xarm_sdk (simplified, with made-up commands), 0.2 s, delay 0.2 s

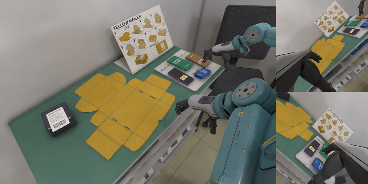R 395 -438 952, 0 0 -100, 100 0 0, 96, tips 15 -12 123, 21 106 124, 4 106 125. L 278 -55 1013, 0 0 -100, -100 0 0, 96, tips 15 12 123, 21 -106 124, 4 -106 125. Base. Camera 181 267 1471, 52 -45 -73, -70 -71 -6
right.set_servo_cartesian([394.9, -438.3, 951.7, -180.0, 0.1, 90.0])
right.set_gripper_position(850)
right.move_thumb(15.0, -12.0, 123.1)
right.move_index(21.2, 105.6, 124.2)
right.move_middle(4.0, 106.3, 125.3)
left.set_servo_cartesian([278.1, -55.4, 1012.6, 180.0, 0.0, -90.0])
left.set_gripper_position(850)
left.move_thumb(15.2, 11.9, 123.1)
left.move_index(21.2, -105.6, 124.3)
left.move_middle(4.1, -106.1, 125.3)
base.move(0.0, 0.0, 0.0)

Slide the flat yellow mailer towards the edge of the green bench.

right.set_servo_cartesian([405.0, -417.7, 954.5, -179.0, -1.2, 93.0])
left.set_servo_cartesian([293.6, -36.3, 1010.6, 179.5, -0.9, -91.0])
